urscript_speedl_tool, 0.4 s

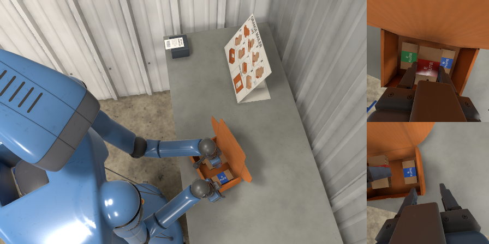R 65 1486 425, 35 91 20, 49 0 -87, 60. L 61 1517 589, 18 98 9, 45 0 -89, 54. Base. Camera 2404, -6 88 47, 100 6 0

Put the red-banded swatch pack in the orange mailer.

speedl(in_tool([0.000, 0.000, 0.000, 0.00, 0.00, 0.00]), a=5) # right
rq_move(93) # right
speedl(in_tool([-0.033, 0.002, 0.154, 0.00, 0.03, 0.00]), a=5) # left
rq_move(118) # left
set_base([0.000, 0.000, 0.000])
